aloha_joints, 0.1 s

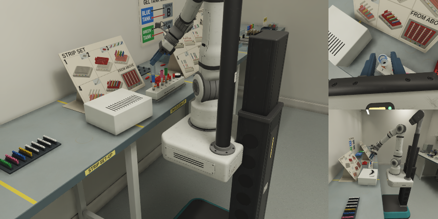R joints 38 -7 138 -127 -52 -111, 407 -92 1047, 51 40 -76, 61 -80 -1, 32. Torso joints 458. Base. Camera -444 1002 1463, 53 -73 -43, -82 -58 -2
[0.662, -0.118, 2.402, -2.209, -0.908, -1.929, 0.29, 0.458, 0.000, 0.000, 0.000]

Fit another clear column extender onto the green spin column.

[0.667, -0.129, 2.363, -2.232, -0.943, -1.875, 0.29, 0.458, 0.000, 0.000, 0.000]
